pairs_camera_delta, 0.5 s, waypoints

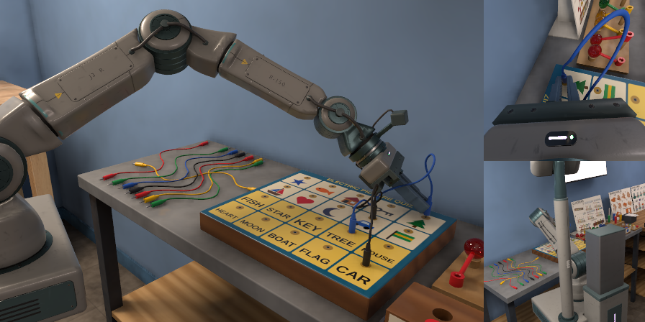R 330 78 766, 69 71 -9, -44 31 -84, 10. Base. Camera 1222, 0 -94 -34

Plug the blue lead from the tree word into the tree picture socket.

position x=+0 y=+9 z=+3 rotation rx=+0.0 ry=-0.1 rz=+0.6 grip=-10 | base forward=+0 left=+0 turn_left=+0.0
